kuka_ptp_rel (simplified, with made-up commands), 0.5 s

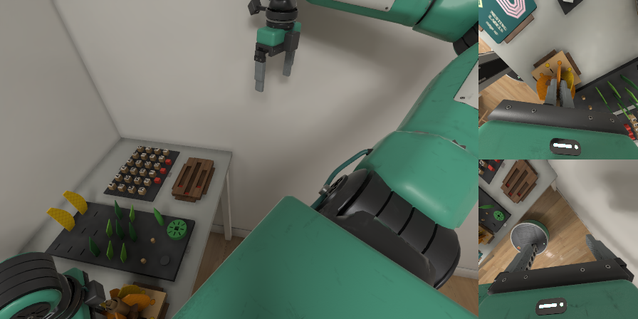R joints 15 111 -1 110 114 -96 18, 410 -527 402, 0 0 -100, 0 -100 0, 110. L joints 60 31 -77 131 68 -103 172, 372 71 120, 0 -1 -100, 98 -22 0, 8. Torso joints 687. Base. Camera 109 -62 654, 47 -52 -71, -74 -67 0

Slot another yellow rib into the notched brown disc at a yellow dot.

R: PTP_REL {A1 0.00, A2 -0.08, A3 -0.09, A4 0.05, A5 -0.10, A6 0.06, A7 0.02}
L: PTP_REL {A1 8.49, A2 -0.28, A3 1.57, A4 -1.48, A5 9.35, A6 -0.17, A7 -3.47}
L: GRIP(8.9)
SET_torso({t1 0.9})
